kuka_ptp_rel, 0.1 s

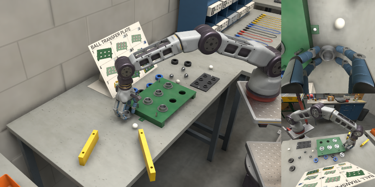R joints -18 61 48 0 71 -36, 1020 231 33, 0 -1 -100, 59 81 -1, 40, tips 19 -28 147, 18 28 147, -18 28 147, -18 -26 146. Torso joints 362. Base. Camera 926 1268 892, 2 -81 -58, -100 -3 1

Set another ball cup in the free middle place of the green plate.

GRIP(38.6)
SET_thumb({thumb_x 0.0, thumb_y 2.0, thumb_z -0.1})
SET_index({index_x 0.0, index_y -2.2, index_z -0.1})
SET_middle({middle_x 0.0, middle_y -2.1, middle_z -0.1})
SET_ring({ring_x 0.0, ring_y 2.1, ring_z 0.4})
